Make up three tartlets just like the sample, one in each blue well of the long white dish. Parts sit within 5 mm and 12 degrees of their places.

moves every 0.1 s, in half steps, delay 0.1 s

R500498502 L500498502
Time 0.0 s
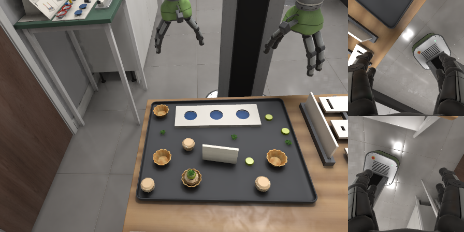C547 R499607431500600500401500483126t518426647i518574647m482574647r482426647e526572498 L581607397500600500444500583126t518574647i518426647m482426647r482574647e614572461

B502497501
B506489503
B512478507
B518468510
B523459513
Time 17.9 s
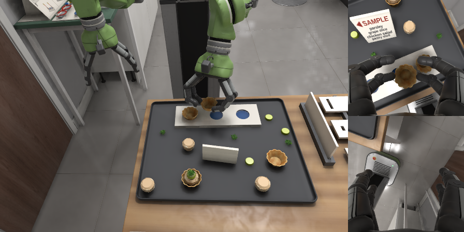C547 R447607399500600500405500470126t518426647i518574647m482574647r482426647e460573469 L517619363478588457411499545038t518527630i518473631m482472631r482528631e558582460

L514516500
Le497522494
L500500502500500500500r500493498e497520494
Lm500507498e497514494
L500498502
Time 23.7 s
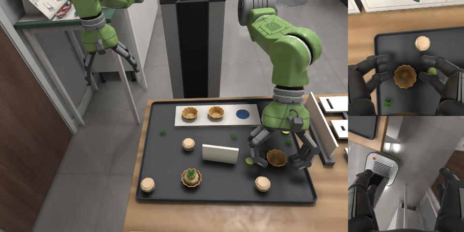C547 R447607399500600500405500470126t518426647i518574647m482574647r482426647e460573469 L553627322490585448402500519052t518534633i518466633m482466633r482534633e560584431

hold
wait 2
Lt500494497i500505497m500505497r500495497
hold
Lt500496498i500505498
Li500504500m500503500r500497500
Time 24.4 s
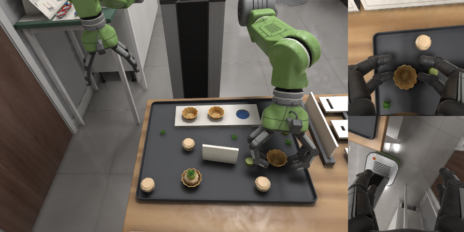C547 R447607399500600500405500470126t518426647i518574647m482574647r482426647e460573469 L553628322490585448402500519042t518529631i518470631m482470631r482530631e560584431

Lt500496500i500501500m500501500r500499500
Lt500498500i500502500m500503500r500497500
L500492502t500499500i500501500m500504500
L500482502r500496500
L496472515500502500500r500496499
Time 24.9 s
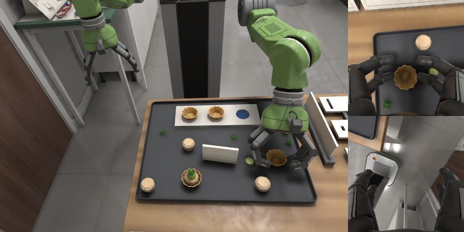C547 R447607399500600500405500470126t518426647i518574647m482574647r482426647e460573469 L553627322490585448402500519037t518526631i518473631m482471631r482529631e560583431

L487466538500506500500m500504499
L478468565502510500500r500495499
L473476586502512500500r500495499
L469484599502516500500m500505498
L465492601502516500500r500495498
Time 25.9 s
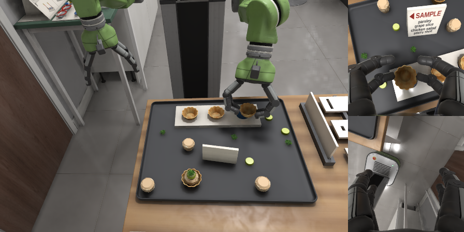C547 R447607399500600500405500470126t518426647i518574647m482574647r482426647e460573469 L540621359481586452407501538037t518527631i518473631m482472631r482528631e560587463

L496506513m500506498r500494498
Lm500507498
hold
hold
L502510502
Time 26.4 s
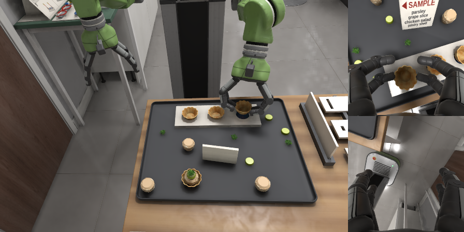C547 R447607399500600500405500470126t518426647i518574647m482574647r482426647e460573469 L540623361480586453408500539037t518527631i518473631m482472631r482528630e560587465

L502520500
L500520500
L500512502m500507497r500493498
L501506504
L500502502m500508497
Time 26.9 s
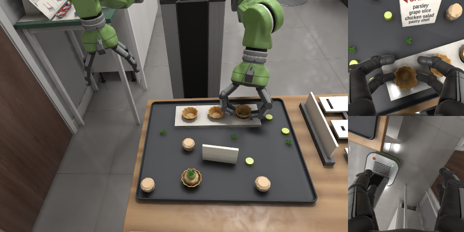C547 R447607399500600500405500470126t518426647i518574647m482574647r482426647e460573469 L540627361480586453408500539037t518527631i518473631m482472630r482528630e560588465

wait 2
Lt500503500i500497500m500504498r500496499
Lt500507502i500493502m500500501r500500502
Lm500498502r500502502
Lt500504502i500495502m500498502r500502502
Lm500497502r500503502
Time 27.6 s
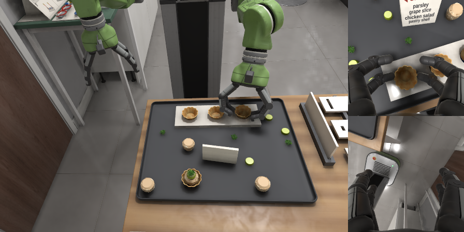C547 R447607399500600500405500470126t518426647i518574647m482574647r482426647e460573469 L540627361480586453408500539048t518532632i518468632m482471631r482529632e560588465

Lm500497502r500503501
L500496502m500496501r500503500
L500482502
L500468502
L501474504r500501500
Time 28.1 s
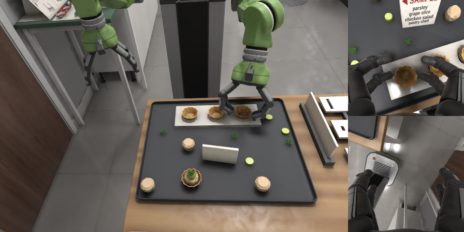C547 R447607399500600500405500470126t518426647i518574647m482574647r482426647e460573469 L540624361480586453408500539051t518534633i518466633m482466634r482533633e560587465

hold
hold
hold
L500488488t500495497i500505497m500505497r500495497
L500478470498498500500
L501472447498494500500t500496498i500505498
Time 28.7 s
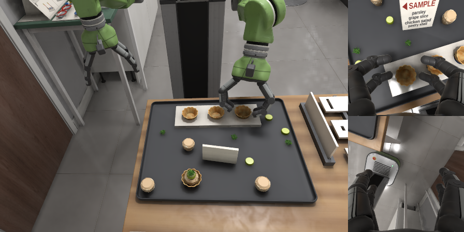C547 R447607399500600500405500470126t518426647i518574647m482574647r482426647e460573469 L540621359480586453408500539047t518531632i518468632m482468632r482531632e559586461

L503472429498492500500i500505500m500503500r500496500
L503472413498490500500m500504500r500496500
L502476405496488501500t500497500i500501500m500501500r500499500
L501480401496488501500t500495499i500502499m500503499r500498499
L501486399496488501500t500498500i500501500m500502500r500499500
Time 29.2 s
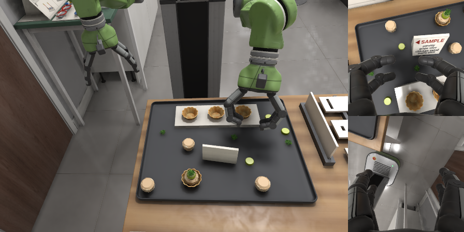C547 R447607399500600500405500470126t518426647i518574647m482574647r482426647e460573469 L540615337484585450405500531038t518527631i518473631m482473631r482527631e557583439

L503494401496488501500i500503499m500503499r500497499
L503502403494488501500t500501500i500504499m500504499r500496499
L503516413494490501500i500500501m500499500r500500501
L501526427496492501500i500499501m500499501r500501501
L500530454496494501500i500498501
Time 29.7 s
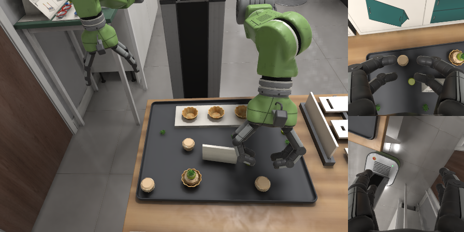C547 R447607399500600500405500470126t518426647i518574647m482574647r482426647e460573470 L541616312488584447402500521034t518526630i518476630m482476630r482524630e555577419

L501528478r500501500
L501518494
hold
Lt500499501
hold
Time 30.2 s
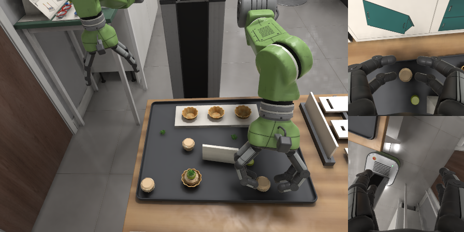C547 R447607399500600500405500470126t518426647i518574647m482574647r482426647e460573470 L541621306489583446402500519035t518526630i518475631m482475631r482525631e555577417

L498502502
L498514502e500496500
L500524502
L502524502
L500516502
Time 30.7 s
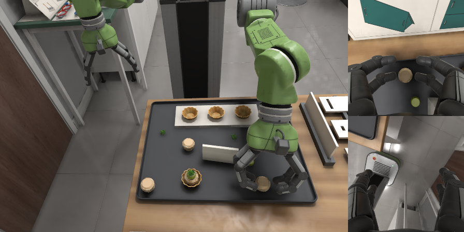C547 R447607399500600500405500470126t518426647i518574647m482574647r482426647e460573470 L541624306489583446402500519034t518525631i518475631m482475631r482525631e555577417

L500506502
hold
hold
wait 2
Lt500497500i500503500m500503500r500497500
Lt500495500i500505500m500505500r500495500
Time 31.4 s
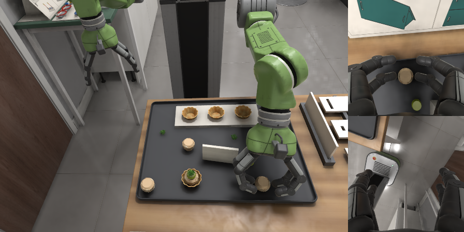C547 R447607399500600500405500470126t518426647i518574647m482574647r482426647e460573470 L541626306489583446402500519034t518525631i518475631m482475631r482525631e555578417

Li500505500m500505500r500495500
Lt500497500i500505500m500505500r500495500
Lt500498500m500501500r500499500
Lt500502499i500501499m500502499r500499499
Lt500501498i500503498m500505497r500495497
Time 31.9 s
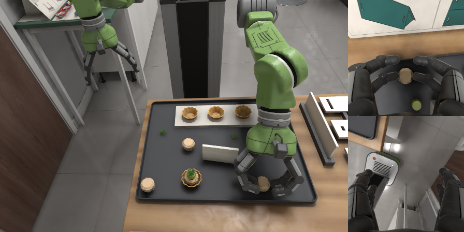C547 R447607399500600500405500470126t518426647i518574647m482574647r482426647e460573470 L541626306489583446402500519022t518520631i518481630m482479631r482521631e555578417

Lr500495498
Lt500498499i500504499m500506498r500494498
Lt500498500
hold
hold
L500498502
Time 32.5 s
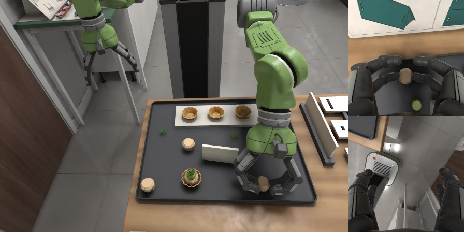C547 R447607399500600500405500470126t518426647i518574647m482574647r482426647e460573470 L541626306489583446402500519017t518519629i518486629m482480631r482520630e555578417

L500488502
L499474504
L496452513
L491436527500502500500
L483434553500504500500
L472442578502506500500
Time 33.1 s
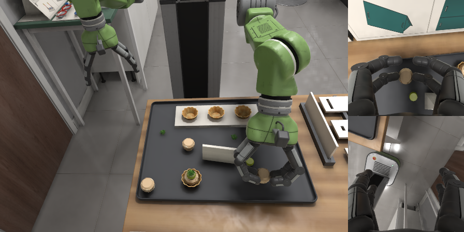C547 R447607399500600500405500470126t518426647i518574647m482574647r482426647e460572470 L539616310489583445402500520017t518519629i518486629m482480631r482520630e555577422

L466462595502506500500
L465480601502506500500
L465498603504508499500
L465508601504508499500
L463518602504508499500
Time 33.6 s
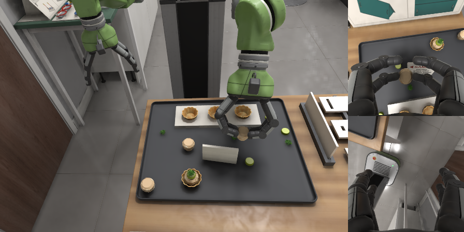C547 R447607399500600500405500470126t518426647i518574647m482574647r482426647e460572469 L531609335486584447404500526017t518519629i518486629m482480631r482520630e555582442

L465524601502508500500
L468528593502506500500
L472530580502506500500
L479528559
L487522538502504500500
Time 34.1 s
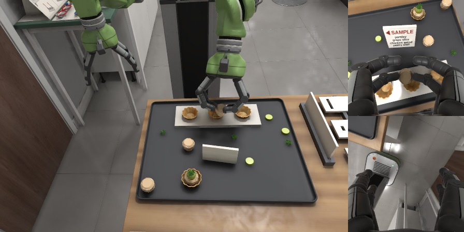C547 R447607399500600500405500470126t518426647i518574647m482574647r482426647e460572469 L523615357484584449405500531017t518519629i518486629m482480631r482520630e558585458

L494512519
hold
hold
hold
L501514504
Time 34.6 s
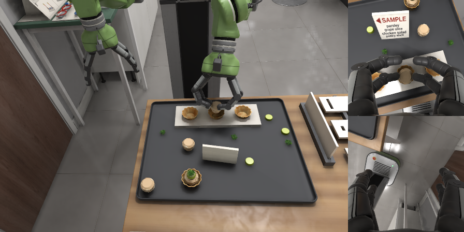C547 R447607399500600500405500470126t518426647i518574647m482574647r482426647e460573469 L521618362483585450406500533017t518519629i518486629m482480631r482520630e559586462

L501528504
L500528502
L500518502
L500508502
hold
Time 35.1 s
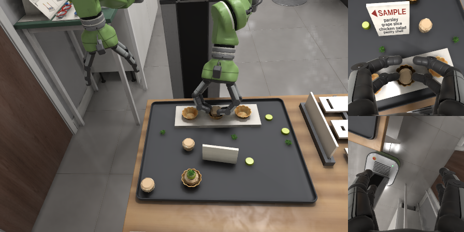C547 R447607399500600500405500470126t518426647i518574647m482574647r482426647e460573469 L521624362483585450406500533017t518519629i518486629m482480631r482520630e559588463

hold
hold
Lt500502501i500497501m500502499r500498499
Lt500504501i500492502m500498500r500502500
Lt500506501i500490502m500495500r500505500
Li500491501m500494500r500506500
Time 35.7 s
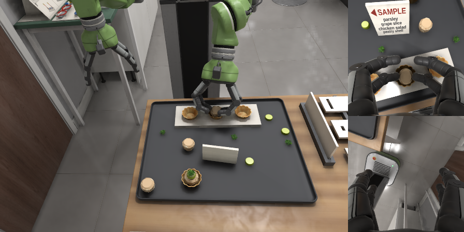C547 R447607399500600500405500470126t518426647i518574647m482574647r482426647e460573469 L521624362483585450406500533027t518523630i518480630m482479630r482521630e559588463

Lm500495500
hold
Lm500499500
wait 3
L502486502
L498472498
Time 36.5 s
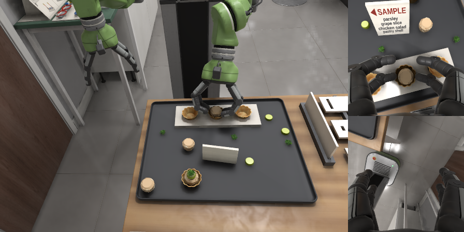C547 R447607399500600500405500470126t518426647i518574647m482574647r482426647e460573469 L521624362483585450406500533035t518525630i518474631m482474630r482526630e559588464

L484462484
L467462466498502500500
L451468446498504502500
L441474433498506502500
L434480428498506500500
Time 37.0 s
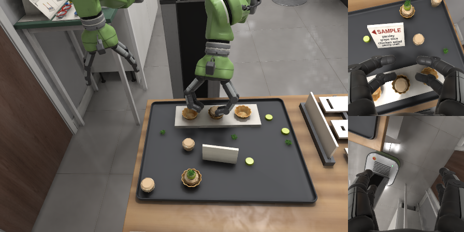C547 R447607399500600500405500470126t518426647i518574647m482574647r482426647e460573469 L513615353481584449406500535035t518525630i518474631m482474630r482526630e553585450

L434486428498506500500
L432492428498506502500
L432496428496506503500
L434500428496506503500
L434502426496508503500
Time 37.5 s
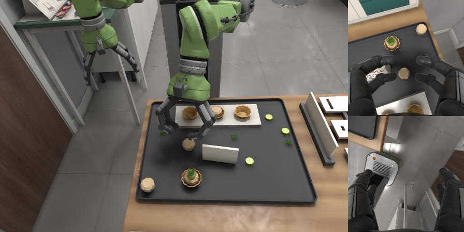C547 R447607399500600500405500470126t518426647i518574647m482574647r482426647e460573470 L495613333479584450408500539035t518525630i518474631m482474630r482526630e542579430

L434506426496506503500
L434512430496506503500
L439520435496506503500
L449524446
L467524464496504503500
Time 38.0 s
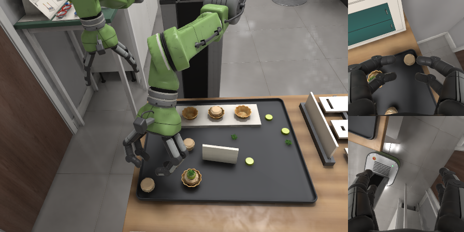C547 R447607399500600500405500470126t518426647i518574647m482574647r482426647e460573470 L478617315475583450410500544035t518525630i518474631m482474630r482526630e530569412

L481520478
L495512493
L500504500
L502500502
hold
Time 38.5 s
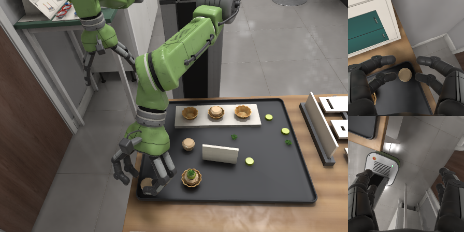C547 R447607399500600500405500470126t518426647i518574647m482574647r482426647e460573470 L474621310474582449411500546035t518525630i518474631m482474630r482526630e528567410

L502500502
L502512500
L502522498
L502522500
L502516502
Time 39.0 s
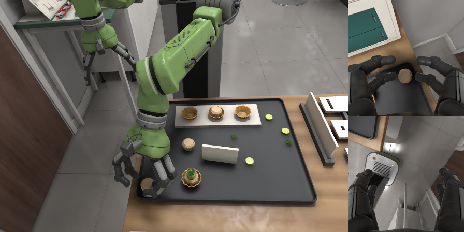C547 R447607399500600500405500470126t518426647i518574647m482574647r482426647e460573470 L474624310474582449411500546035t518525630i518474631m482474630r482526630e528568409

L503508504
hold
hold
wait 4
L504496501
hold
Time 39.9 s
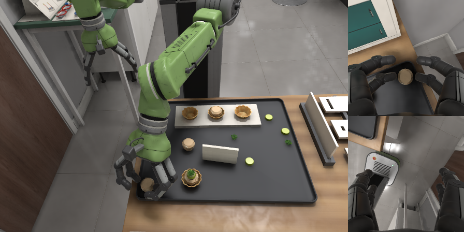C547 R447607399500600500405500470126t518426647i518574647m482574647r482426647e460573470 L474626310474582449411500546035t518525630i518474631m482474630r482526630e528568409

hold
hold
Lt500495500i500505500m500505500r500495500
hold
Li500505500
Lt500498500i500505500m500504500r500495500
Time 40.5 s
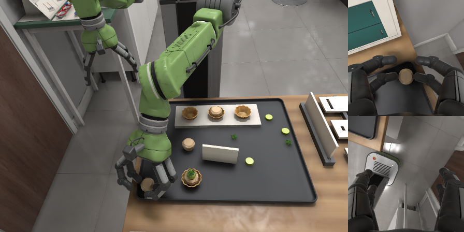C547 R447607399500600500405500470126t518426647i518574647m482574647r482426647e460573470 L474626310474582449411500546028t518522630i518477631m482477630r482523630e528568409

Li500503500
Lt500498500
Lt500501500i500502499m500503499r500497499
Lt500501499i500503498m500504498r500496498
L502494502t500501499
L503482504m500504498
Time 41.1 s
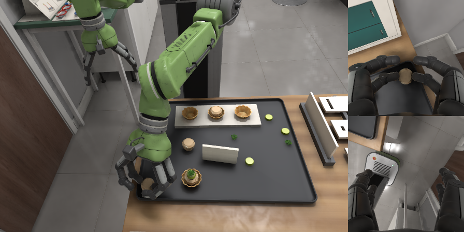C547 R447607399500600500405500470126t518426647i518574647m482574647r482426647e460573470 L474625310474582449411500546021t518520630i518483629m482480631r482520631e528568409

L508470515
L519466536
L530466559
L540472577502500498500
L546478587
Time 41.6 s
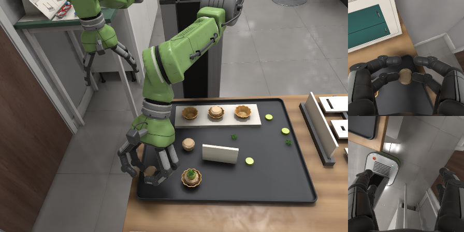C547 R447607399501600500405500470126t518426647i518574647m482574647r482426647e460572470 L477619316473582449411500546020t518520630i518484629m482480630r482520631e532572416

L548484591
L546490591
L546496591504500499500e542522573
L546498591
L546500591
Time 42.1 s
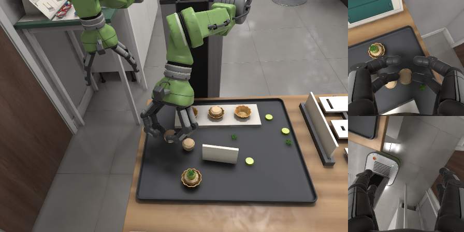C547 R447607399501600500405500470126t518426647i518574647m482574647r482426647e460572470 L490615339474582450411500546020t518520630i518484629m482480630r482520630e543582436

L546506589
L543508581502500498500
L533510566
L522514546
L511512525
